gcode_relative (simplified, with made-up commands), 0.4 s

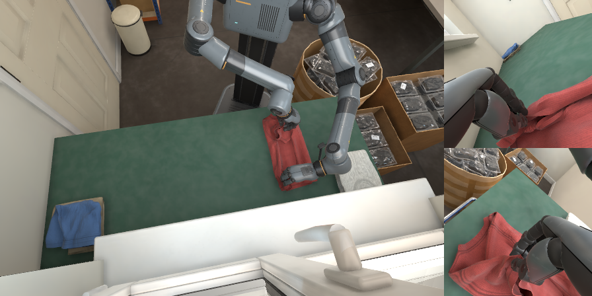R 400 238 92, 8 -15 -99, -48 86 -17, 0, tips 16 45 120, 24 57 124, 6 56 123, -13 53 121. L 620 311 47, 19 -31 -93, -48 80 -36, 0, tips 16 -36 123, 24 -49 124, 6 -47 123, -13 -47 121. Base. Camera 940 134 974, -36 -11 -93, -33 94 1

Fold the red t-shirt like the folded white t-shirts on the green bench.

T1 G91 G1 X-12.4 Y24.0 Z-27.3 A-1.7 B-1.2 C0.0 S0.0
T2 G91 G1 X-5.1 Y9.4 Z-5.7 A-2.4 B-1.2 C0.1 S0.0
